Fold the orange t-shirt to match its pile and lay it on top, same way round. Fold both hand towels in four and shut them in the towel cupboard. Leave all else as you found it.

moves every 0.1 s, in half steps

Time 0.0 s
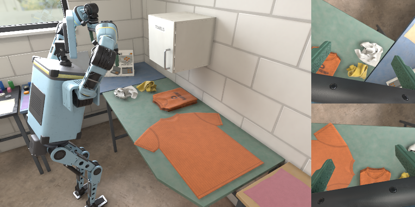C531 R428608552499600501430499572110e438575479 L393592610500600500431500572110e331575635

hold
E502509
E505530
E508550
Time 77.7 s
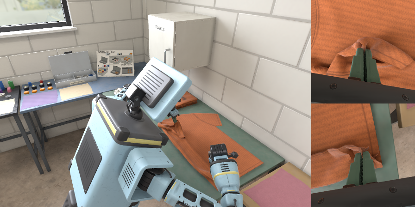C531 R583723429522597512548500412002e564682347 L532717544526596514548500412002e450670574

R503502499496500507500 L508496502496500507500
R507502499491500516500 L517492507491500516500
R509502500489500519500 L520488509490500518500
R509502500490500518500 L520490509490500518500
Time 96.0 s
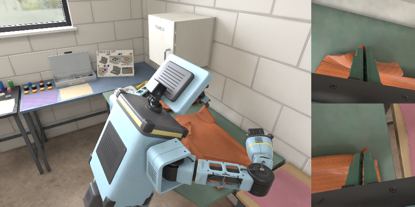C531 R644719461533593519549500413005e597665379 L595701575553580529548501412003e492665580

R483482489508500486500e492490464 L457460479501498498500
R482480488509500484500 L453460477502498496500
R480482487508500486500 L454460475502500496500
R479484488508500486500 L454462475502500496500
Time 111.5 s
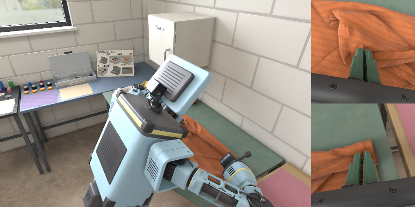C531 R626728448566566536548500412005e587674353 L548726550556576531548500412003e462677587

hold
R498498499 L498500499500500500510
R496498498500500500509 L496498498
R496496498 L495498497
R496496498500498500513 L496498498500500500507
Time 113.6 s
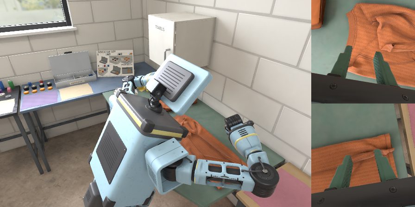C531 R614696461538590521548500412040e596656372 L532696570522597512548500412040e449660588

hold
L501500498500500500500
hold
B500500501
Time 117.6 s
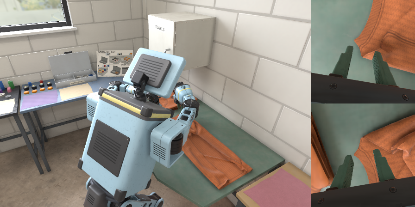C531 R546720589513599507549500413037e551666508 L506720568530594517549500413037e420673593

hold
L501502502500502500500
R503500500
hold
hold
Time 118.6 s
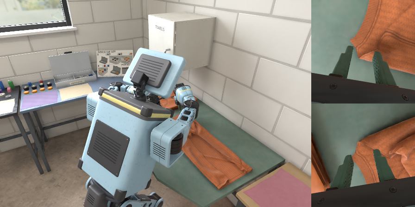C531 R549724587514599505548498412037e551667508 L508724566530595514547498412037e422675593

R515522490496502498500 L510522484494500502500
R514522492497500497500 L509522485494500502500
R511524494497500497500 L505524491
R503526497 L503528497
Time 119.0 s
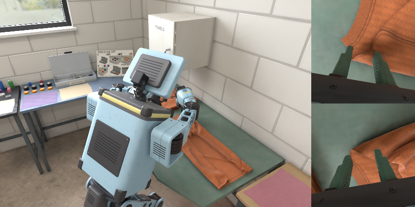C531 R552729586516599503547495412040e551670508 L510729564528595510547495412037e425678592

R500528500 L500528500e499508498
R500526500 L498526501
R500516500 L500516500
hold
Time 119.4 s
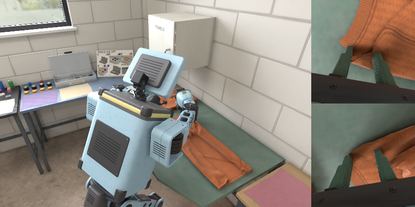C531 R552733586516599503547495412040e550672508 L510733564529595510547495412037e424680591

hold
R500506500500500500494 L498506501500500500496
hold
hold
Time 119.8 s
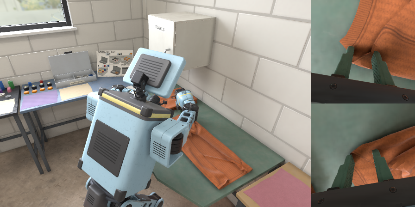C531 R552733586516599503547495412034e550672508 L510733564529595510547495412033e424680591

hold
R500506500498500501494 L498506501500500503494
hold
hold
hold
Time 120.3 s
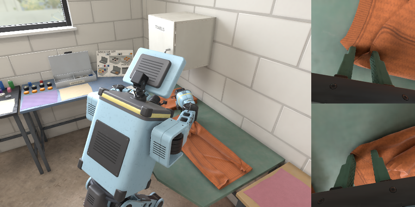C531 R552733586516599503547495412029e550672508 L510733563529595510547495412028e424680591

R500506500500500500494 L500506503500500500494
hold
hold
hold
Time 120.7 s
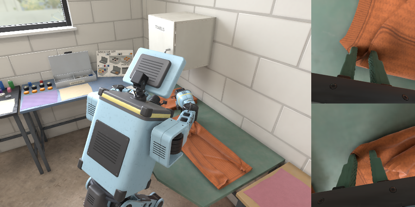C531 R552733586516599503547495412023e550672508 L510733563529595510547494412022e424680591

R500506500500500500493 L498506501501500502494
hold
hold
hold
R500506500500500500494 L500506503501500502494
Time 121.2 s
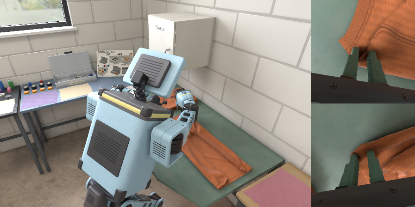C531 R552733586516599503547495412017e550672508 L510733563529595510547495412017e424680591

hold
hold
hold
R500506503500500503496 L497506503500500500496
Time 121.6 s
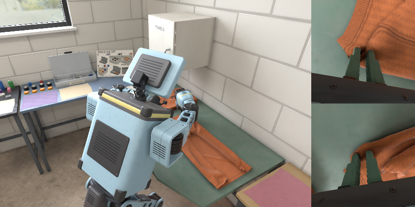C531 R552733585516599503548494412008e550672508 L510733563529595510547495412007e424680591

hold
hold
L500506503500500503500
hold
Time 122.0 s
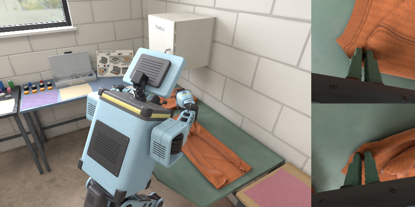C531 R552733586516599502548495412007e550672508 L510733563529595510547495412007e424680591

hold
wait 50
R505494491501500502500 L505492491501500502500
R512480480505500503500 L511480478503498503500
R517470473507500505495 L516470472504498505495
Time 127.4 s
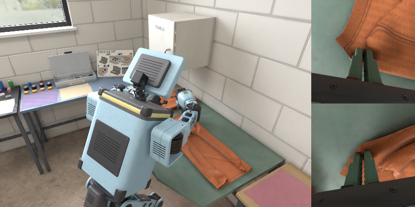C531 R553731584515599504548496412006e556671505 L511731561528595511547496412005e427679591

R516468472505500503500 L516466472504498505500
R514468473505500503500 L514468473503500503500
R514468473504498505500 L514468473503500503500
R516466472504498505500 L517466471501498504500
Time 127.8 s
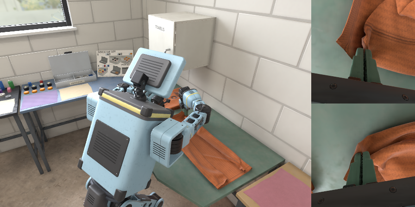C531 R556724578512599508548501413002e568668498 L514724555525596513548499412002e436676591

R516464469501500504500 L519464469
R518464468501500504500 L518464468498500504500
R516464469501500504500 L516464469e539474492
R518464468501500504500 L518464468498500504500
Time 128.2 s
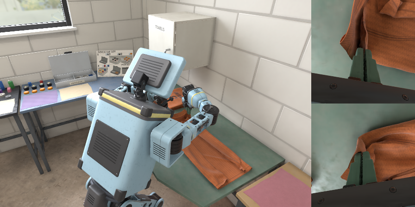C531 R560716571509599510549504413002e576665491 L518716548523597513549500413003e445671589

R518464468502500506500 L518464468498500504500
R518464468 L518464468497500503500
R515468470501500504500 L516468472497500503500
R509480482 L509480482
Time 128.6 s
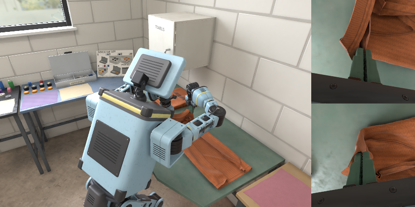C531 R564708564506599511548507413002e583662483 L522708541520597511549500413003e454667586

R503494495 L503494495
hold
L500500500
hold
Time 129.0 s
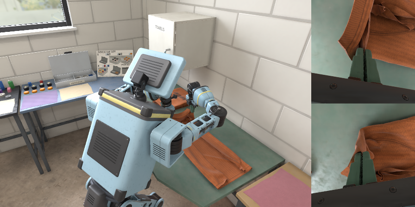C531 R564707563505599511548507413002e583662483 L522707541520597511549500413003e454667586

hold
hold
L502500499
hold
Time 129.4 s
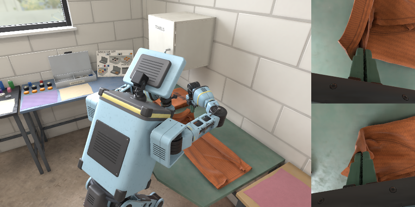C531 R564707563505599511548507413002e583662483 L522707540520597511549500413003e455667585

hold
hold
hold
R510482484501500502500 L507482484500500503500
R521462468 L518464468498500504500
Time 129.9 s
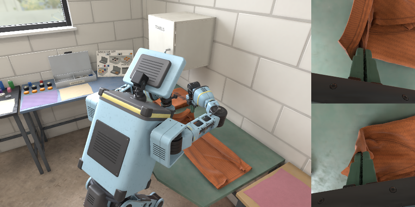C531 R565706562505599511548508413002e584662481 L523706539519598510549500413003e456666585

R524454460504500502500 L524456460498500504500
R522456460503498503500 L522458460499500506500
R521458462 L520456461498502504500e539444472
R522456464501500502500 L521456462497500505500e531440475
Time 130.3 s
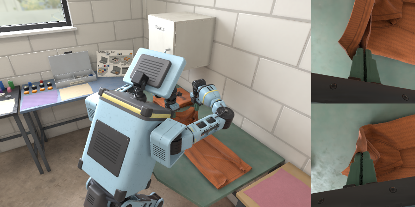C531 R570696553503599513549510413002e590658473 L528696530516598509548500412003e466657579

R521456462503500503500e519480459 L521458462497500505500e534458472
R523460461503500503500 L520460461498500504500e535466467
R522454464503500503500 L521456462500500503500
R520460464502500506500 L519460467
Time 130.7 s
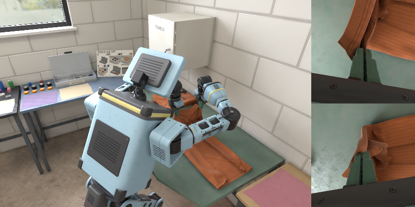C531 R574688546502599515549513414002e593653464 L532688523513599508548501412003e473648572

R518462465504500505500 L519462467498500501500e517452471
R518460465504500505500 L521460465498500501500
R520460464503500503500 L520458464
R521460465503498503500 L520458464498500501500e517458463
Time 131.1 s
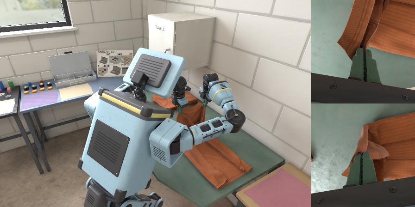C531 R578679538498598518548517414002e596651456 L536679515511599507548501412003e478640565

R519460467504498505500 L519460467e514452460
R518462468504500505500 L516464469498500501500e511462466
R511478478 L509478480e508480478
Le504494492
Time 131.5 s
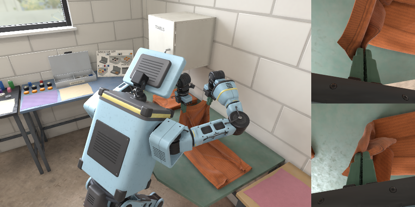C531 R583671530495598520549520415002e598649450 L540671508510599506548501412003e480632557

R500500503 L501500502
hold
hold
hold
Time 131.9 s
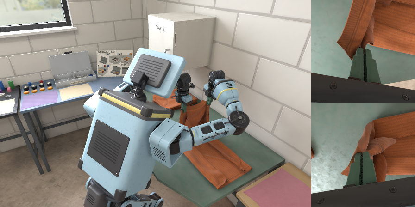C531 R583671530495598520549520415002e598649450 L540671508510599506548500412003e480632557

hold
hold
hold
hold
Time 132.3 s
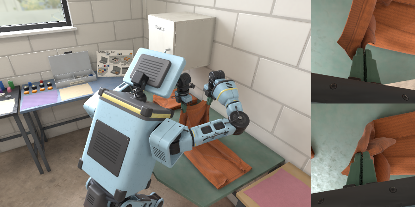C531 R583671530495598520549520415002e598649450 L540671508510599506548500412003e480632557

hold
hold
hold
hold
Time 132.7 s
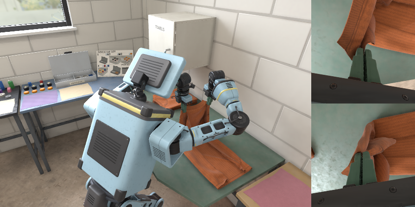C531 R583671530495598520549520415002e598649450 L540671508510599506548500412003e480632557

hold
hold
hold
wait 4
L498500501 B500499500
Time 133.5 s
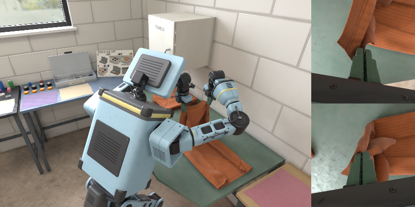C531 R583671530495598520549520415002e598649450 L540671508510599506548500412003e480632557

R500500503 L498500504 B499498500
R498500504 L498500504 B499498500
R497500505 L497500505 B499497500
R495500509 L496500508 B498496500
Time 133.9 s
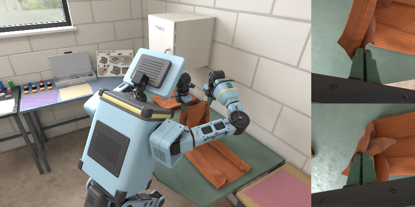C531 R583671530495598520549520415002e598649450 L540671508510599506548500412003e480632557

R496500511 L498500510 B498495500
R495500509 L495500509 B497494500
R494500512 L493500513 B497493500
R491500515 L491500515 B497493500
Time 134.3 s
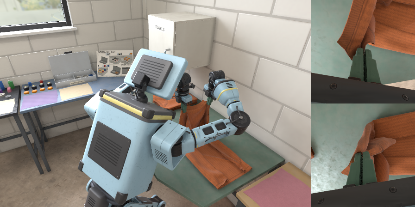C531 R583671530495598520549520415002e599649450 L540671508510599506548500412003e480632557

R493500516 L493500516 B496492500
R491500518 L491500518 B496491500
R489498519 L489498519 B495490500
R491500520 L491498520 B495490500
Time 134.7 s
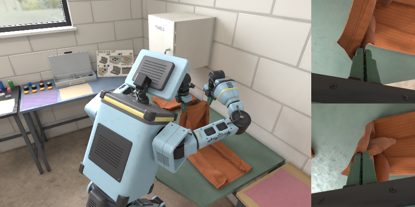C531 R583671530495598520548520415002e599648450 L540671508510599506548500412003e479632556

R489500522 L489500522 B495489500
R488500523 L488500523 B495488500
R489500524 L489500524 B494488500
R489500524 L487500526 B494487500
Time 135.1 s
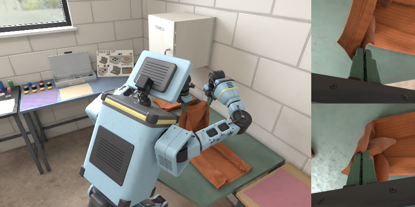C531 R583671530495598520549520415002e600648450 L541671508510599506548500412003e478633555

R486498527 L486500527 B494487500
R486500527 L486500527 B494486500
R487500528 L486500527 B494486500
R487500528 L487500528 B493485501
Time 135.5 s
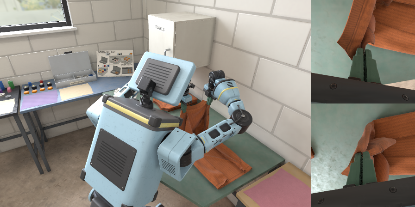C531 R583671531495598520548520415002e600647450 L540671508510599506548500412003e477634553

R485500530 L485500530 B493485501
R484500528 L484500528 B493485500
R485500530 L485500530 B493485500
R485500530 L485500530 B493485500
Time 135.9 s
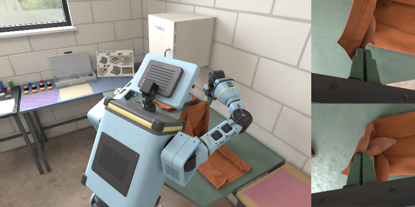C531 R582671531495598520549520415002e600646449 L540671508510599506548500412003e475635551

R485500530 L485500530 B493485500
R485500530 L485500530 B493484500
R485500530 L485500530 B493484500
R485500530 L485498530 B493485500
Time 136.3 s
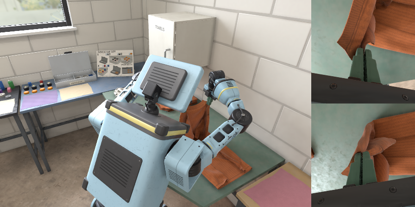C531 R583671530495598520549520415002e599645449 L541671508510599506548500412003e474637548

R485500530 L485500530 B493485500
R484498531 L484500531500502500500 B493485501
R487498528 L484500528 B493486501
R487500528 L486500527 B493486500
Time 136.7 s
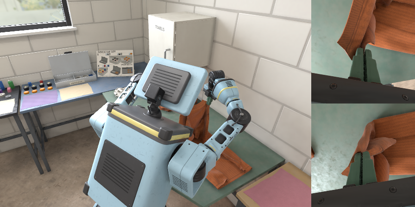C531 R582671531495598520549520415002e597644448 L540671508510599506548500412003e471638544

R486500527 L486500527 B494486500
R487500526 L487500526 B494486500
R489500524 L487500526 B494487500
R487500526 L487500526 B494487500
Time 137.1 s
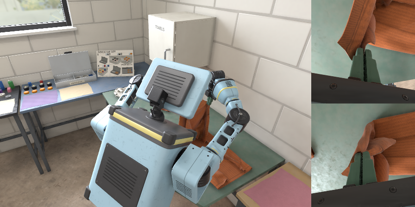C531 R583671530495598520549520415002e595644447 L540671508510599506548500412003e470639541

R486500524 L489500524 B495488500
R489502522 L489500522 B495489500
R492502522 L489500522 B495490500
R491500520 L489500519 B495490500
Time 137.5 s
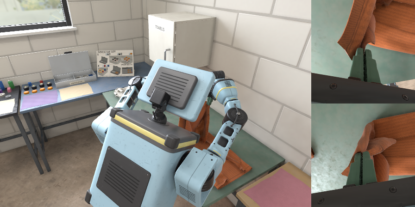C531 R583671531495598520549520415002e592643447 L540671508510599506548500412003e469640538

R489498519 L489500519 B496490500
R492498516500502500500 L491500517 B496491500
R494500515 L494500515 B496492500
R493500513 L494500515 B497493500
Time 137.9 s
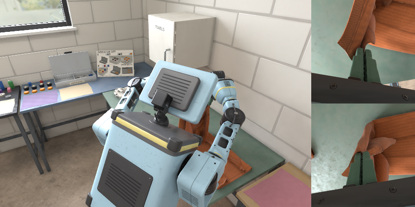C531 R583671530495598520548520415002e589642446 L540671508510599506548500412003e468641535

R493498511 L494498512 B497494500
R496500511 L496500511 B498495500
R495500509 L496500508 B498496500
R496500508 L495500507 B498497500
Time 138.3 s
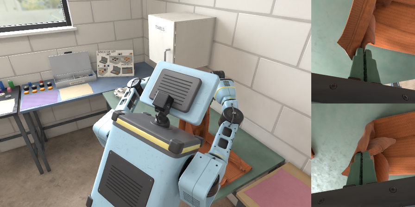C531 R583671530495598520548520415002e587642446 L541671508510599506548500412003e467641533

R497500505 L497500505 B499497500
hold
R501500502
hold
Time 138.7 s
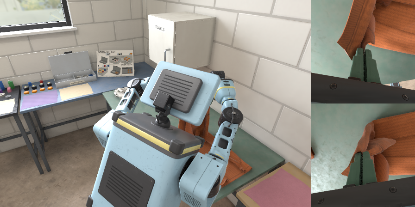C531 R583671530495598520548520415002e586641446 L541671508510599506548500412003e467641533

R498500501 L498500501
hold
hold
hold
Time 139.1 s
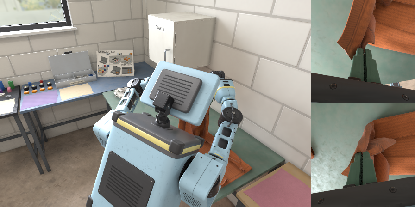C531 R583671530495598520548520415002e586641446 L540671508510599506548500412003e467641533

hold
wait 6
R509480483503500500500 L509480483504500502500e510464487
R518462468505500503500 L517462466505498503500e519430472
R523454459507500505500 L522452457508498504500e527424463
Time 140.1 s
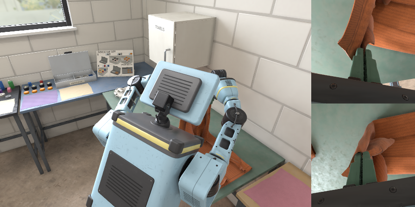C531 R585666527494597522548522415002e591640443 L542667505509599508548503412003e469634530

R522456460507500505500 L523454459508498504500
R519456462505498503500 L521456463508498504500
R520460464505498503500 L520460464505498503500
R518478465 L518478465504500502500
